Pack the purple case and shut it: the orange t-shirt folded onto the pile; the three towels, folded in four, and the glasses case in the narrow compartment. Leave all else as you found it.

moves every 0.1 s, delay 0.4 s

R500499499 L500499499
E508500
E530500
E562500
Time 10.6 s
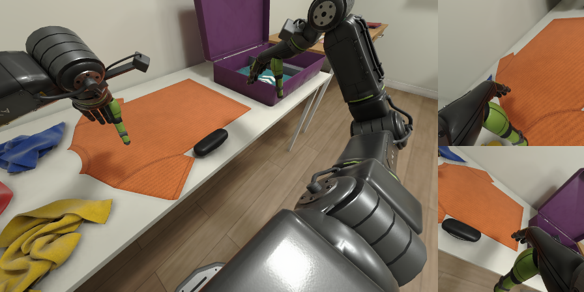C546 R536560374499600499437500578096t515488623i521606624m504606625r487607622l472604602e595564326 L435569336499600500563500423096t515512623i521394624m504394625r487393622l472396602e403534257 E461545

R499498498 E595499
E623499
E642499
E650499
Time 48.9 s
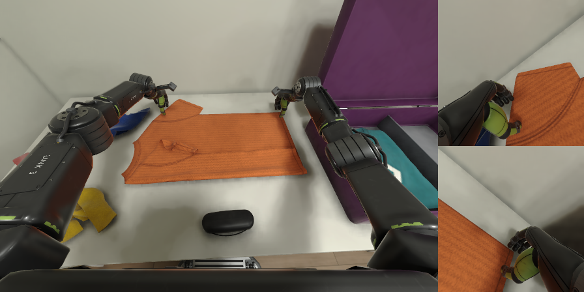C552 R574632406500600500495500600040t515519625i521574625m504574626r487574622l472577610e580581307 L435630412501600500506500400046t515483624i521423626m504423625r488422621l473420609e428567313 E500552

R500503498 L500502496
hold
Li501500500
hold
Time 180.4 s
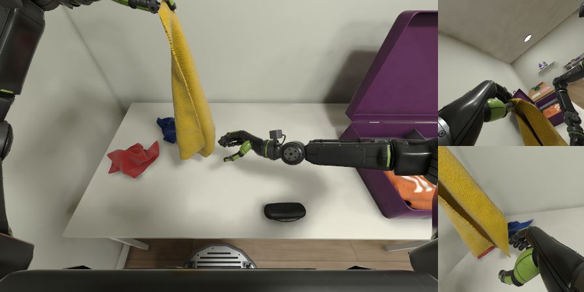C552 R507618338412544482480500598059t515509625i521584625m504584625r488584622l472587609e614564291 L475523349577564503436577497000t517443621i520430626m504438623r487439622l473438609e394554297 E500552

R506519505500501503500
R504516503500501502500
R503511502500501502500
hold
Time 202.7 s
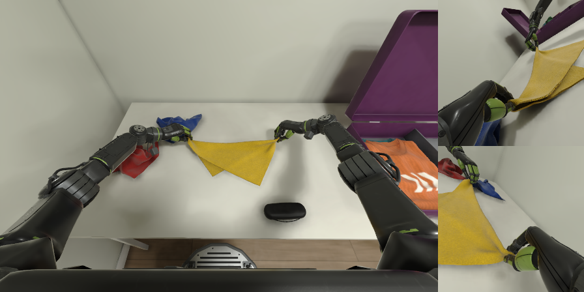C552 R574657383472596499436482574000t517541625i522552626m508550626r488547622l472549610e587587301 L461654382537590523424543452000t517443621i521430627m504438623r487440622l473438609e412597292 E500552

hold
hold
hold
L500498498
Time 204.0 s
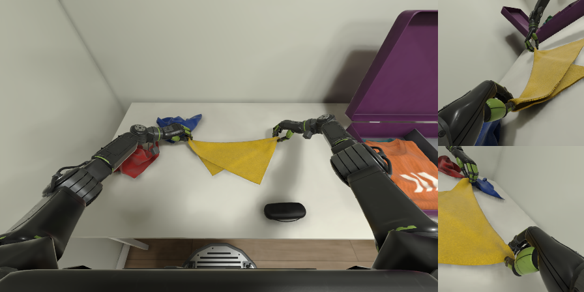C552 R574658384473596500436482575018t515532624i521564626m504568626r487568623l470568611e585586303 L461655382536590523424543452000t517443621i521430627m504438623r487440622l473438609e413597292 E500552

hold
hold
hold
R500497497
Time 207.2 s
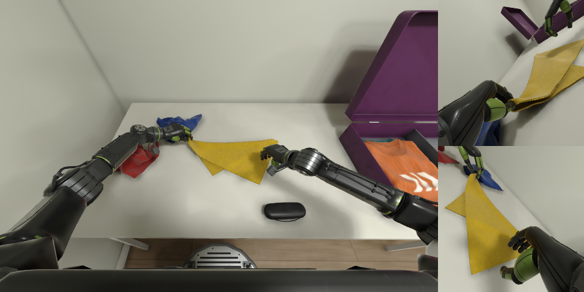C552 R550651341495600508468491594044t515517624i521577625m504577625r488577622l472579609e619591266 L461655383536590523424543452000t517443621i521430627m504438623r487440622l473438609e413597293 E500552

hold
R499500498
hold
hold
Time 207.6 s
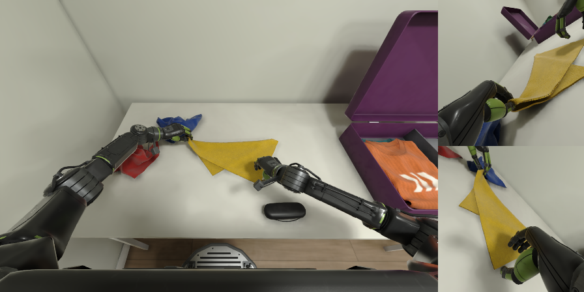C552 R545657334497600509473491596044t515517624i521577625m504577625r488577622l472579609e615599263 L461655383536590523424543452000t517443621i521430627m504438623r487440622l473438609e413597293 E500552

hold
hold
R500499500
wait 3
R500501499 L501498498
R500504499 L502498498
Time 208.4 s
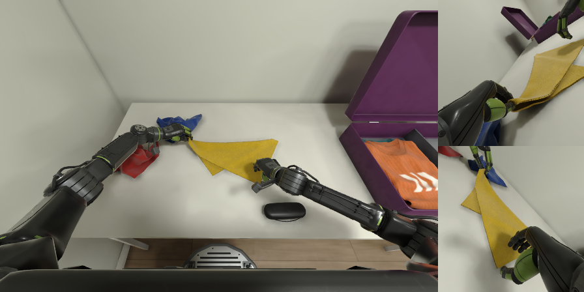C552 R544658333498600509473491596044t515517624i521577625m504577625r488577622l472579609e614600262 L461655383536590523424543452000t517443621i521430627m504438623r487440622l473438609e413597293 E500552

R500507499 L504498496
R500509499 L505498495
R500510499 L505498495
R500510499 L506498495
R500510499 L506498495
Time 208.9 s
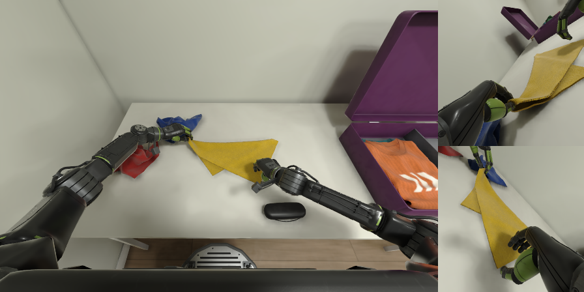C552 R544659333498600509473491596044t515517624i521577625m504577625r488577622l472579609e614601262 L461655383536590523424543452000t517443621i521430627m504438623r487440622l473438609e413597293 E500552

R499509499 L505498495
R500506499 L503498496
R501504499
R501503499 L501499499
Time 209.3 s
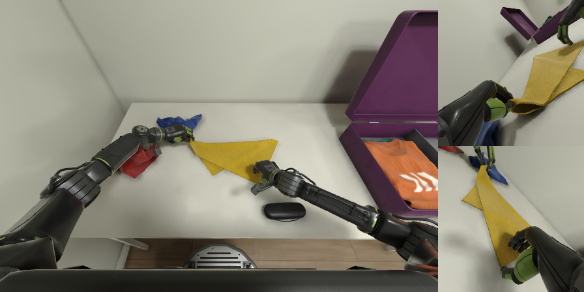C552 R544663333498600509473491596044t515517624i521577625m504577625r488577622l472579609e613602261 L463655381536590523424543451000t517443621i521430627m504439623r487440622l473438609e411598292 E500552

L501499499
hold
hold
R501503499
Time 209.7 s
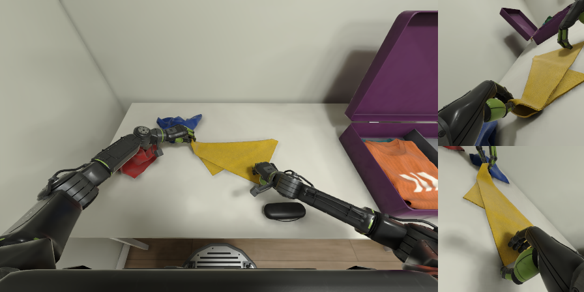C552 R544666333498600509473491596044t515517624i521577625m504577625r488577622l472579609e612603261 L465654380536590523424543452000t517443621i521430627m504439623r487440622l473438609e411598291 E500552

hold
Rt500505500i500495500m500496501r500495500l500495500
hold
Ri500495500m500495500r500495500l500495500
Rt500505500i500495500m500494500r500495500l500495500
Rt500505500i500495500m500494500r500495500l500495500
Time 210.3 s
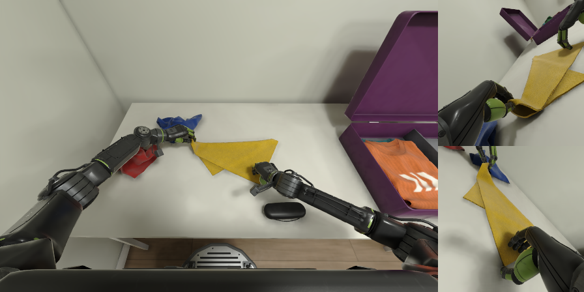C552 R544666333498600508473491596045t515517624i521577625m504577625r488577622l472579609e612603262 L465654380536590523424543452000t517443621i521430627m504439623r487440622l473438609e411598291 E500552

R501504500t500501500i500494500m500495500r500495500l500495500
Ri500494500m500494500r500494500l500495500
Ri500494500m500494500r500494500l501495500
Ri500494500m500494500r500494500l501495500
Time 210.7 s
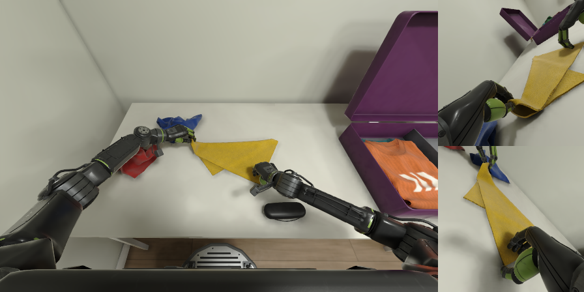C552 R544666333498600508473492596039t515518624i521571626m504572625r488571622l472574609e612603262 L465654380536590523424543452000t517443621i521430627m504439623r487440622l473438609e411598291 E500552

Ri500494500m500494500r500494500l500495500
Ri500494500m500494500r500494500l500495500
Ri500494500m500494500r500494500l500495500
Ri500493500m500494500r500494500l500495500
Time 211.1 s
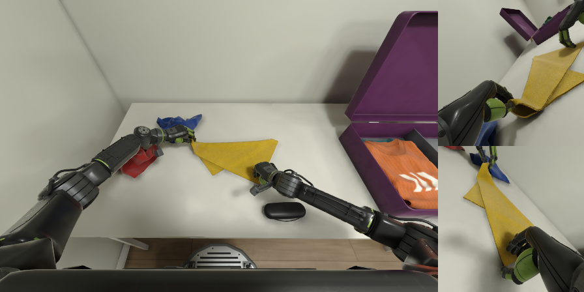C552 R544666334498600508473492596031t515517624i521563626m504563626r488563622l472566609e612603262 L465654380536590523424543452000t517443621i521430627m504439623r487440622l473438609e411598291 E500552

Ri500493499m500494499r500494500l500495500
Ri500492498m500493499r500494500l500495500
Rm500494499r500495499l500495500
Rt501513499i500496499m500498499l500494500
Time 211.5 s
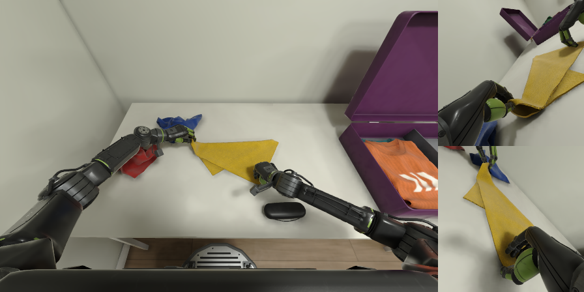C552 R544666334498600508473492596025t515517624i521557626m504557626r488556622l472561609e612603262 L465654380536590523424543452000t517443621i521430627m504439623r487440622l473438609e411598291 E500552

Rt502529494i499490496m500496497
Rt504542486i498483491m501492495
Rt504539483i497482490m501489495
Rt504537484
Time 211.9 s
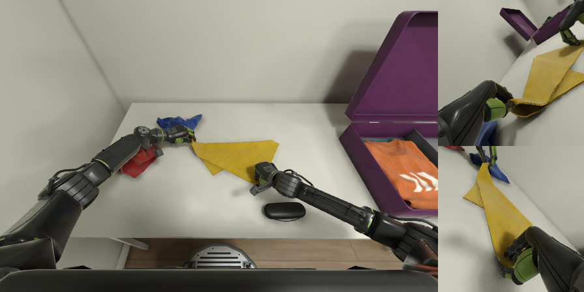C552 R544666334498600508473492596017t515517624i521549625m504550625r488549622l472554609e612603262 L465654380536590523424543452000t517443621i521430627m504439623r487440622l473438609e411598291 E500552

hold
Rt504538483m501490495
hold
Rt504538482i497480489
